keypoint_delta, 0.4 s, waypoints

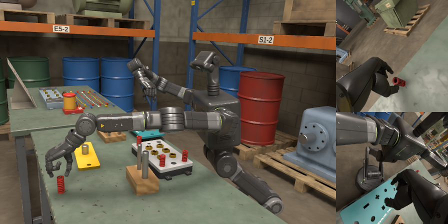R -92 383 1617, 0 100 0, 85 0 -53, 27, tips 15 17 124, 16 76 126, 6 43 74, -10 40 66, -21 39 60. L -375 512 918, 0 100 0, 98 0 20, 22, tips 15 -21 124, 15 -73 126, 6 -43 75, -10 -41 66, -21 -39 60. Base. Camera 589, 1 27 96, 100 -5 0

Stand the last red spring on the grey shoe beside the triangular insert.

R500500500504500498496500503t500500500i500500500m500500500r500500500l500500499 L503517499488499498513499503t500492500i500512500m500500500l500500500 B500500500
